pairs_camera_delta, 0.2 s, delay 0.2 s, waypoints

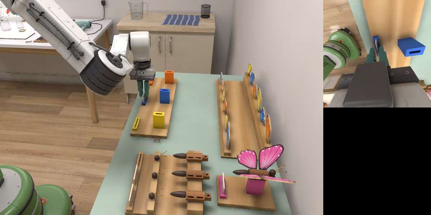R -74 -61 1130, 2 83 56, 99 6 -12, 15. Base. Camera 638, -2 -83 -56

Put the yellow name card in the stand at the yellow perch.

position x=+0 y=+3 z=-58 rotation rx=+0.1 ry=-0.1 rz=+0.1 grip=+5 | base forward=+0 left=+0 turn_left=+0.0
